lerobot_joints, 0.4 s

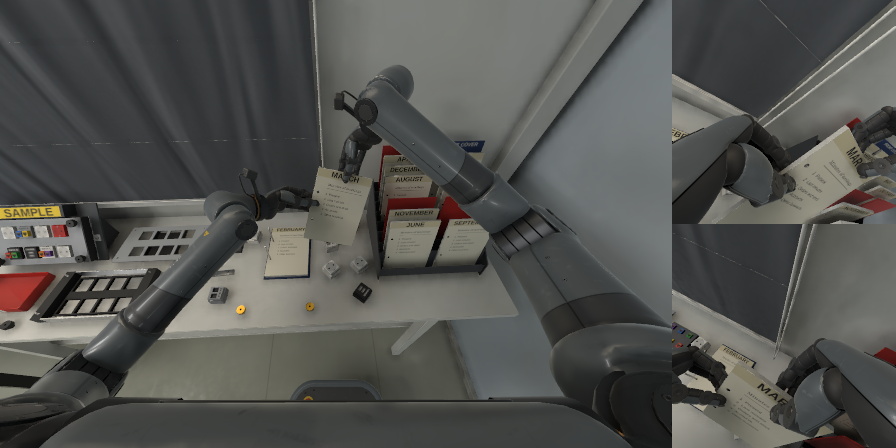R joints 59 34 -38 95 65 -95 61, 598 -25 351, -42 26 -87, 91 9 -41, 12, tips 16 33 124, 25 61 125, 6 61 124, -14 61 120. L joints 11 40 -23 121 54 -46 90, 563 60 291, 3 -96 -27, -90 -14 41, 0, tips 16 -40 123, 24 -55 124, 6 -56 125, -13 -57 121. Torso joints 722. Base. Head 0 50. Camera 127 0 722, 64 0 -77, 0 -100 0
{"right_j1.pos": 58.9, "right_j2.pos": 33.8, "right_j3.pos": -37.7, "right_j4.pos": 95.1, "right_j5.pos": 65.1, "right_j6.pos": -95.1, "right_j7.pos": 60.5, "right_grip.pos": 12, "right_thumb_x.pos": 16.0, "right_thumb_y.pos": 33.2, "right_thumb_z.pos": 123.9, "right_index_x.pos": 24.8, "right_index_y.pos": 61.5, "right_index_z.pos": 125.3, "right_middle_x.pos": 5.6, "right_middle_y.pos": 61.0, "right_middle_z.pos": 124.3, "right_ring_x.pos": -13.8, "right_ring_y.pos": 60.7, "right_ring_z.pos": 120.2, "left_j1.pos": 10.8, "left_j2.pos": 39.7, "left_j3.pos": -23.2, "left_j4.pos": 121.0, "left_j5.pos": 54.0, "left_j6.pos": -46.5, "left_j7.pos": 89.5, "left_grip.pos": 0, "left_thumb_x.pos": 15.9, "left_thumb_y.pos": -39.8, "left_thumb_z.pos": 123.3, "left_index_x.pos": 24.2, "left_index_y.pos": -55.4, "left_index_z.pos": 124.3, "left_middle_x.pos": 5.6, "left_middle_y.pos": -55.8, "left_middle_z.pos": 124.7, "left_ring_x.pos": -13.4, "left_ring_y.pos": -56.5, "left_ring_z.pos": 120.6, "t1.pos": 722.2, "forward.pos": 0.0, "left.pos": 0.0, "turn_left.pos": 0.0, "pan.pos": -0.1, "tilt.pos": 50.4}

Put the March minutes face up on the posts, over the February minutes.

{"right_j1.pos": 59.2, "right_j2.pos": 33.7, "right_j3.pos": -37.6, "right_j4.pos": 94.7, "right_j5.pos": 65.3, "right_j6.pos": -95.3, "right_j7.pos": 60.4, "right_grip.pos": 16, "right_thumb_x.pos": 17.0, "right_thumb_y.pos": 31.3, "right_thumb_z.pos": 123.9, "right_index_x.pos": 24.8, "right_index_y.pos": 63.4, "right_index_z.pos": 124.2, "right_middle_x.pos": 5.6, "right_middle_y.pos": 63.4, "right_middle_z.pos": 124.3, "right_ring_x.pos": -14.1, "right_ring_y.pos": 64.2, "right_ring_z.pos": 120.7, "left_j1.pos": 10.8, "left_j2.pos": 39.7, "left_j3.pos": -23.1, "left_j4.pos": 121.0, "left_j5.pos": 53.9, "left_j6.pos": -46.5, "left_j7.pos": 89.7, "left_grip.pos": 0, "left_thumb_x.pos": 22.0, "left_thumb_y.pos": -72.8, "left_thumb_z.pos": 106.6, "left_index_x.pos": 23.2, "left_index_y.pos": -37.3, "left_index_z.pos": 116.2, "left_middle_x.pos": 5.6, "left_middle_y.pos": -43.9, "left_middle_z.pos": 118.7, "left_ring_x.pos": -13.5, "left_ring_y.pos": -52.5, "left_ring_z.pos": 118.9, "t1.pos": 722.2, "forward.pos": 0.0, "left.pos": 0.0, "turn_left.pos": 0.0, "pan.pos": -0.1, "tilt.pos": 50.4}
